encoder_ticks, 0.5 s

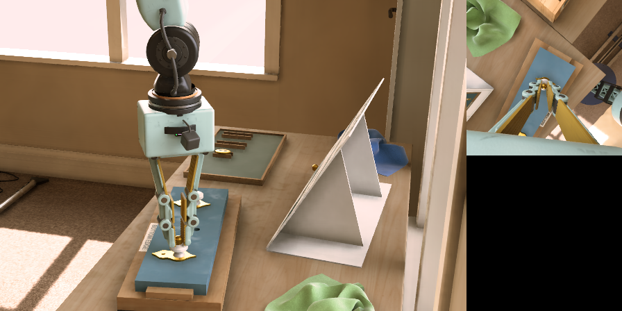R joints 3 35 133 2 12 76, 583 -24 102, 0 1 -100, -99 -16 0, 14. Torso joints 155. Base. Camera 558 -1182 705, 10 92 -37, 99 -10 1
2079,2445,3559,2072,2187,2910,14,155,0,0,2048

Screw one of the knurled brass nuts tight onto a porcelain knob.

2077,2446,3557,2054,2189,2925,36,155,0,0,2048
